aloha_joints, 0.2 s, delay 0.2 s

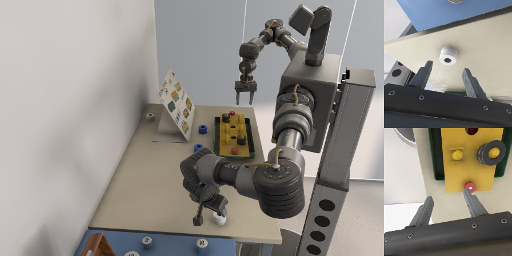R joints 112 53 -119 136 -72 1 50, 380 -331 129, 0 1 -100, 87 50 0, 62. L joints 88 100 -103 123 -70 21 14, 242 457 88, -7 -49 -87, 99 -16 1, 62. Torso joints 769. Base. Camera -10 1181 838, 37 -79 -49, -90 -43 0
[1.536, 1.744, -1.794, 2.154, -1.220, 0.372, 0.246, 0.56, 1.955, 0.923, -2.085, 2.369, -1.258, 0.021, 0.868, 0.57, 0.769, 0.000, 0.000, 0.000]

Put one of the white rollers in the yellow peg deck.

[1.498, 1.719, -1.854, 2.160, -1.130, 0.321, 0.257, 0.56, 1.952, 0.913, -2.085, 2.370, -1.259, 0.017, 0.878, 0.57, 0.769, 0.000, 0.000, 0.000]
